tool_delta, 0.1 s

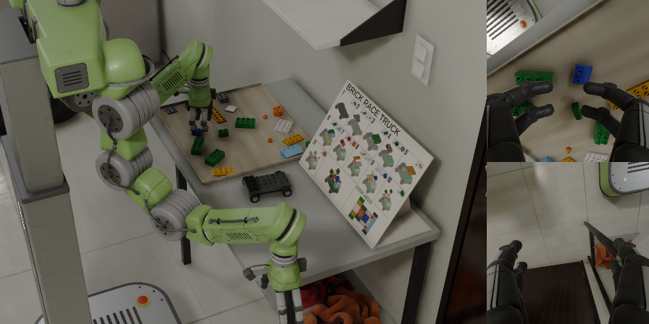R 88 1338 1204, 0 100 0, -28 0 96, 126, tips 18 -74 147, 18 74 147, -18 74 147, -18 -74 147. L -131 1382 1996, 1 100 -1, 11 1 99, 38, tips 18 27 130, 18 -27 131, -18 -27 131, -18 27 130. Base. Camera 1439, 0 61 79, 100 0 0

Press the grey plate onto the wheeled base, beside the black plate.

L537553502499501472501t500500500i500500500m500500500r500499500 B500500500
